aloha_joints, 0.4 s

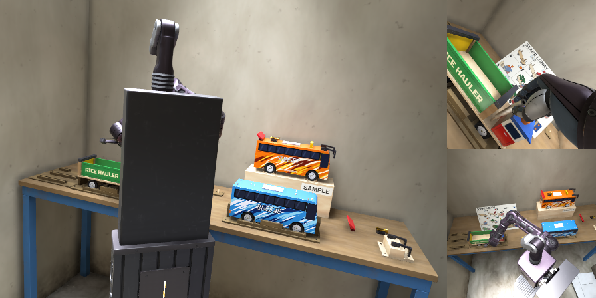R joints 107 -6 -132 97 60 -80 133, 529 34 974, 22 -16 -96, 89 -36 27, 6, tips 13 29 104, 20 47 106, 5 48 105, -8 35 48, -18 34 44. Torso joints 711. Base. Camera -923 189 1358, 90 -37 -20, -36 -93 11
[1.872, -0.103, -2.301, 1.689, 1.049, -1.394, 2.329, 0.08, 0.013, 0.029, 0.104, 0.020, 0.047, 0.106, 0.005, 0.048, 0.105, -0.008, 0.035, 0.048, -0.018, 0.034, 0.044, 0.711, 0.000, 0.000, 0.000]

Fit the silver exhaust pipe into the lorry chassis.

[1.843, 0.055, -2.210, 1.624, 1.127, -1.245, 2.125, 0.00, 0.013, 0.035, 0.102, 0.019, 0.042, 0.104, 0.005, 0.045, 0.104, -0.008, 0.035, 0.048, -0.018, 0.034, 0.044, 0.712, 0.000, 0.000, 0.000]
